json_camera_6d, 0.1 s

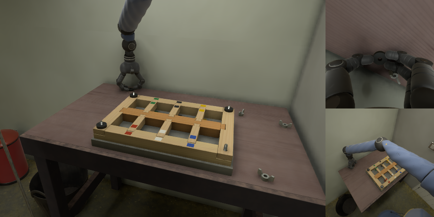R -188 -111 1317, -4 86 51, -97 8 -21, 26, tips 0 -26 158, 15 22 160, -15 23 160. Base. Camera 499, 3 -89 -45
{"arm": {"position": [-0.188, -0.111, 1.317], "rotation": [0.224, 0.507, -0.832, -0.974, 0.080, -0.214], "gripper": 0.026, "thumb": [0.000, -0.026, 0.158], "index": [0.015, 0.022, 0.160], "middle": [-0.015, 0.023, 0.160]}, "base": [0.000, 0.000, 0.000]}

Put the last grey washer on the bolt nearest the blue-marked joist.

{"arm": {"position": [-0.186, -0.132, 1.305], "rotation": [0.224, 0.508, -0.831, -0.974, 0.081, -0.214], "gripper": 0.012, "thumb": [0.000, -0.021, 0.156], "index": [0.015, 0.018, 0.158], "middle": [-0.015, 0.017, 0.158]}, "base": [0.000, 0.000, 0.000]}
